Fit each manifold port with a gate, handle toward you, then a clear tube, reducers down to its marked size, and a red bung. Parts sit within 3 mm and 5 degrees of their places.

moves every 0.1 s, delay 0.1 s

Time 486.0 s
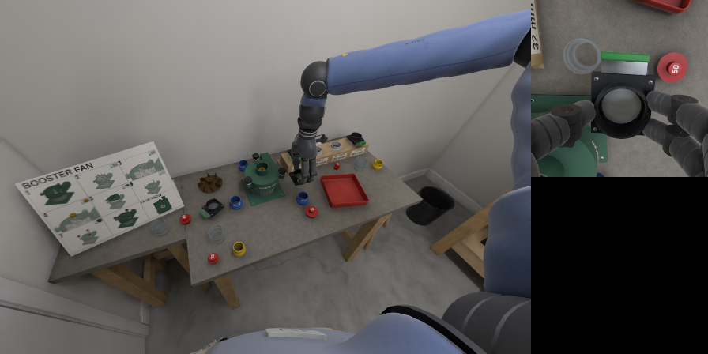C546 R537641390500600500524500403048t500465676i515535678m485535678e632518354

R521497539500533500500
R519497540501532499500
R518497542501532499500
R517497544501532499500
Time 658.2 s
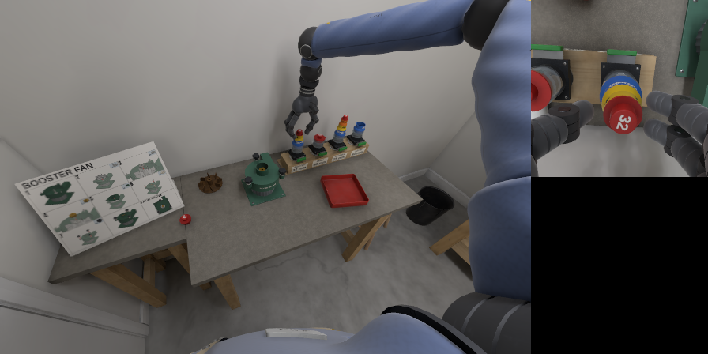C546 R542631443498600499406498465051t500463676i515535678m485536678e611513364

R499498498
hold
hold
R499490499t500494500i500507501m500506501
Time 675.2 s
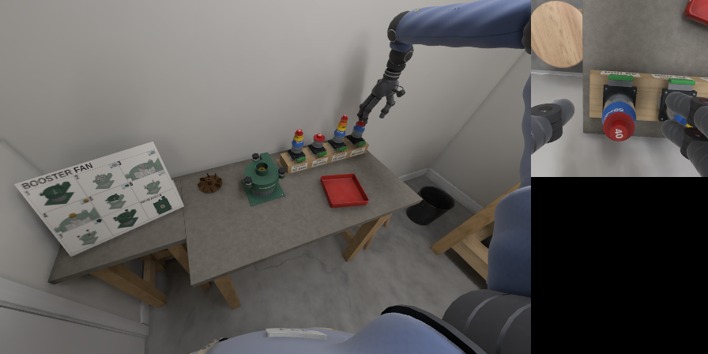C546 R630622460500600501406500465090t500443677i515555678m485555678e634514351

R509496471
R509498472
R508499475
R507502478
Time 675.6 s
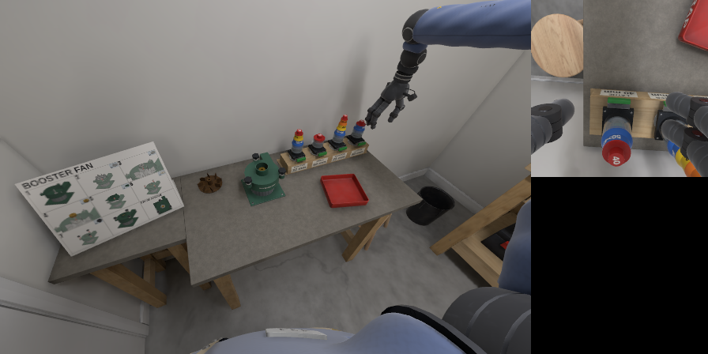C546 R634621448500600500406500465090t500443676i515555678m485555678e646512340

R505506483
R503509487
R501506493
hold
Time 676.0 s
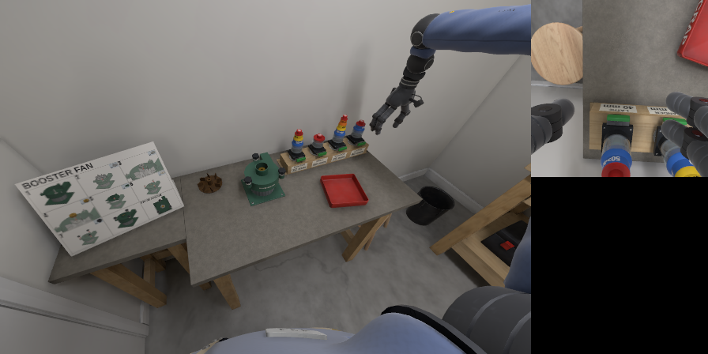C546 R637624441500600500406500465090t500443676i515555678m485555678e653514335

hold
hold
hold
hold
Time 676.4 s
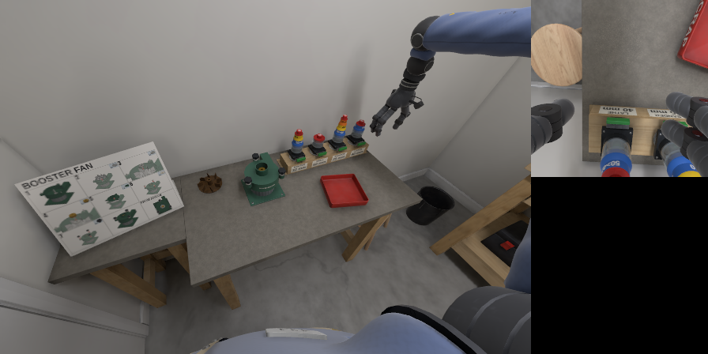C546 R637625441500600500406500465090t500443676i515555678m485555678e653514335

hold
hold
hold
hold
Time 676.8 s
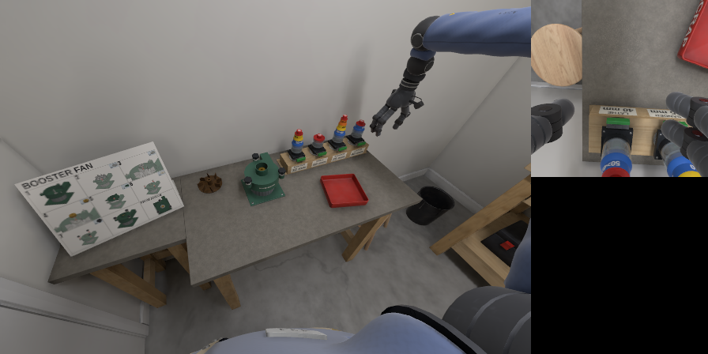C546 R637625441500600500406499465090t500443676i515555678m485555678e653514335

done
